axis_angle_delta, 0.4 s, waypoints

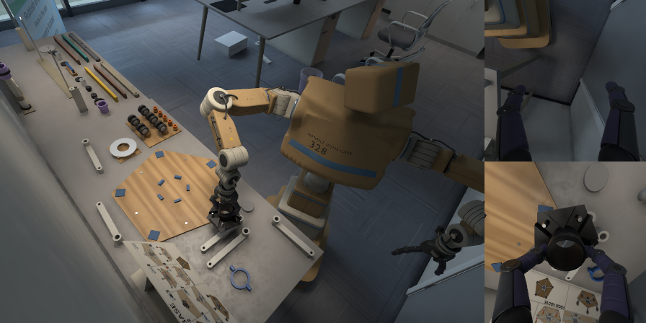R 416 -303 136, 1 0 -100, -9 100 0, 50, tips 0 -33 146, 0 34 147. L 300 403 183, 0 -1 -100, 0 100 -1, 126, tips 0 75 146, 0 -74 147. Base. Camera 895 -87 1067, -61 -22 -76, -43 90 9

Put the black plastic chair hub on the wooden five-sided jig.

right position: -2.0 -14.5 0.1; rotation: -0.55 0.59 -0.60 0.8; gripper: 3.5; thumb: 0.0 2.6 -0.8; index: 0.0 -3.9 -1.4
left position: 0.0 0.0 0.0; index: 0.0 0.0 0.0
base: 0.0 0.0 0.0
